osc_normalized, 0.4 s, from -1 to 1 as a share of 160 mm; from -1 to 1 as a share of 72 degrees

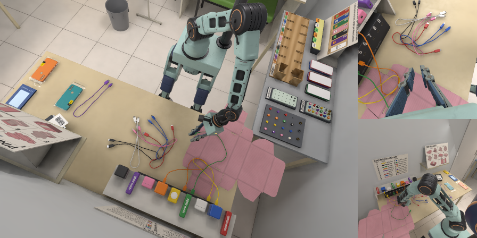R 462 157 103, 28 -39 -88, -83 -56 -2, 22. Base. Camera 819 102 1105, -38 -4 -92, -34 93 10

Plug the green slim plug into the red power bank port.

[-0.261, -0.116, -0.277, -0.010, -0.009, -0.119, 0.68, 0.000, 0.000, 0.000]
